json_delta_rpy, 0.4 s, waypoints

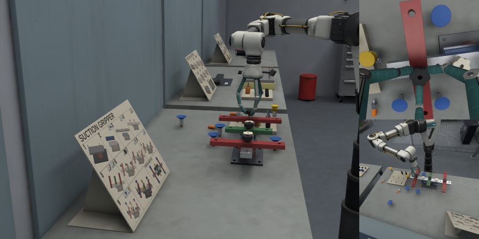R 398 -265 143, 3 3 -100, 89 45 4, 26, tips 0 -18 197, 16 11 198, -17 11 199. Base. Camera 1136 1337 603, -25 -93 -27, -97 26 0

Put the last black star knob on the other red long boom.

{"arm": {"position": {"x": 2.9, "y": 0.2, "z": -5.6}, "rotation": {"roll": -1.5, "pitch": 1.7, "yaw": -22.4}, "grip": 0.35, "thumb": {"thumb_x": 0.0, "thumb_y": 40.2, "thumb_z": -18.1}, "index": {"index_x": -54.5, "index_y": -32.1, "index_z": -38.5}, "middle": {"middle_x": 57.6, "middle_y": -32.5, "middle_z": -38.0}}}
